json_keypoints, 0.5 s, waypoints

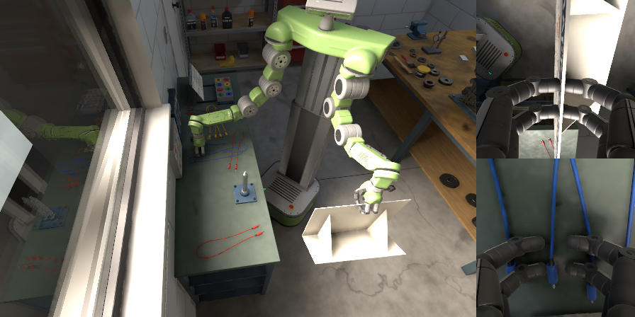R 466 -434 -3, 1 0 -100, 73 69 0, 22, tips 18 -19 130, 18 19 130, -18 19 130, -18 -19 130. L 366 493 240, 0 1 -100, 70 72 1, 0, tips 18 13 130, 18 -2 129, -18 -2 129, -18 13 130. Base. Camera 1126 437 1250, -48 -41 -78, -64 77 -1
{"right": {"points": [465.0, -434.2, 117.2, 450.4, -448.8, -2.9, 480.9, -419.9, -2.8], "thumb": [18.4, -19.1, 130.3], "index": [18.4, 18.9, 130.2], "middle": [-18.4, 18.9, 130.2], "ring": [-18.4, -19.0, 130.2]}, "left": {"points": [365.3, 492.4, 360.5, 372.7, 500.3, 240.5, 358.7, 486.0, 240.4], "thumb": [18.4, 12.6, 129.5], "index": [18.4, -1.7, 128.7], "middle": [-18.4, -1.7, 128.8], "ring": [-18.4, 12.8, 129.6]}, "base": [0.0, 0.0, 0.000]}

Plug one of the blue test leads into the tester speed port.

{"right": {"points": [465.0, -434.8, 114.8, 451.0, -448.9, -5.3, 480.6, -420.9, -5.1], "thumb": [18.4, -17.1, 131.1], "index": [18.4, 19.4, 130.7], "middle": [-18.4, 18.0, 131.2], "ring": [-18.4, -19.3, 130.7]}, "left": {"points": [365.6, 492.3, 362.4, 373.3, 499.7, 242.5, 359.3, 485.5, 242.4], "thumb": [18.4, 2.7, 124.2], "index": [18.4, 16.4, 112.2], "middle": [-18.4, 15.4, 113.8], "ring": [-18.4, -3.9, 120.3]}, "base": [0.1, 0.1, 0.000]}
